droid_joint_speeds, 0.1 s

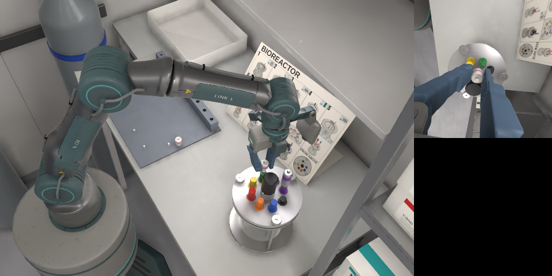R joints 54 22 85 0 72 72, 361 -454 286, -1 0 -100, 81 -58 0, 21. Torso joints 174. Base. Camera -247 -668 1223, 50 34 -80, 56 -83 0

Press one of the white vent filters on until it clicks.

[-0.03, 0.05, 0.10, 0.04, -0.18, 0.02, 0.88, 0.000, 0.000, 0.000, 0.00]
